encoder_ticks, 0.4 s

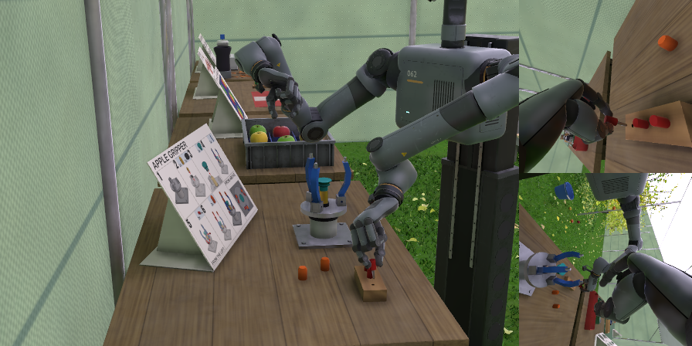R joints 30 36 11 115 108 -100 -86, 515 -155 1176, 47 57 -68, -64 75 18, 16, tips 16 24 123, 26 69 125, 6 44 75, -13 40 66. L joints 89 67 -108 108 -150 67 -102, 593 283 935, 19 50 -85, -98 2 -20, 0, tips 15 -36 123, 25 -59 124, 6 -44 65, -13 -41 58. Torso joints 702. Base. Camera 1458 1175 1510, -52 -80 -29, -83 55 -2
2393,2455,2176,3354,3271,915,1075,16,16,24,123,26,69,125,6,44,75,-13,40,66,3062,2812,821,3272,346,2806,884,0,15,-36,123,25,-59,124,6,-44,65,-13,-41,58,702,0,0,2048

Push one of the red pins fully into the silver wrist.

2393,2455,2177,3355,3271,915,1075,16,16,24,123,26,69,125,6,44,75,-13,40,66,3073,2824,823,3281,360,2806,872,0,19,-52,118,24,-43,118,6,-45,64,-13,-41,58,702,0,0,2048
